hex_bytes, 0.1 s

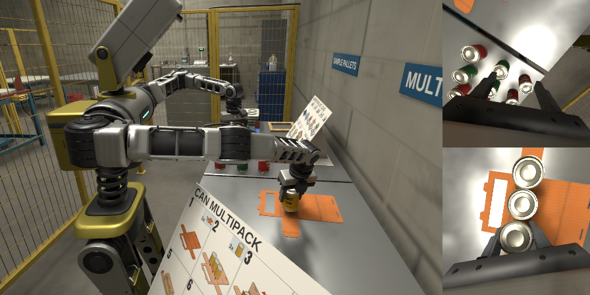R 229 498 770, -7 94 33, 98 1 20, 53. L 49 391 1075, 0 100 0, -98 0 -19, 79. Base. Camera 563, -1 37 93, 100 2 0

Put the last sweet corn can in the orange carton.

7F88018178008008009AF800800800800800800475800800800
